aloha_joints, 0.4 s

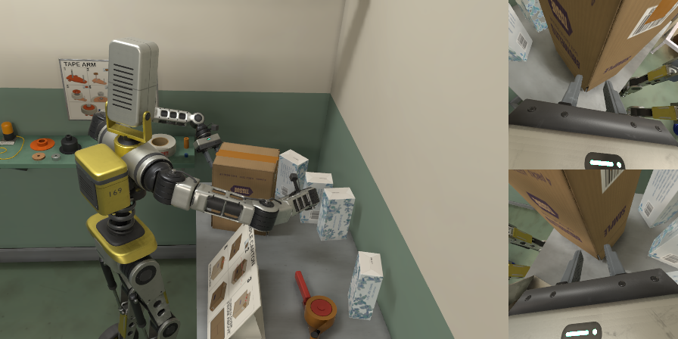R joints 74 52 -91 66 139 -66 -92, 522 -236 202, 4 76 -64, 100 -5 0, 40. L joints 66 46 -79 79 124 -61 -77, 495 123 202, -4 -76 -64, -100 5 0, 40. Torso joints 481. Base. Camera -600 -1294 1400, 56 61 -56, 76 -65 7
[1.153, 0.794, -1.377, 1.381, 2.159, -1.063, -1.337, 0.36, 1.292, 0.905, -1.591, 1.145, 2.434, -1.156, -1.609, 0.36, 0.481, 0.000, 0.000, 0.000]

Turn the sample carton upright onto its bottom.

[1.153, 0.794, -1.377, 1.381, 2.159, -1.063, -1.337, 0.36, 1.299, 0.913, -1.589, 1.160, 2.430, -1.156, -1.598, 0.36, 0.481, 0.000, 0.000, 0.000]
